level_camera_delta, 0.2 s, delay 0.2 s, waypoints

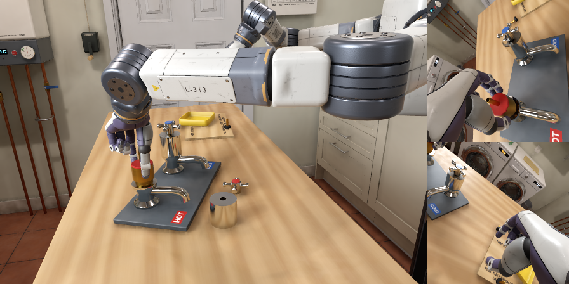R 27 196 961, 0 100 0, -99 0 -13, 25, tips 15 19 124, 15 75 126, 7 44 74, -10 40 66, -21 40 59. L -154 270 604, 0 100 0, 40 0 -92, 45, tips 15 -16 125, 24 -76 126, 6 -77 126, -10 -40 66, -21 -39 60. Base. Camera 368, -1 35 94, 100 4 0

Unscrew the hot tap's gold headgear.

R500501500500500500501t500500500i500500500m500500500r500500500l500500499 L501501500500559500499t500500500i500500500m500501500r500500499l500500500 B500500500
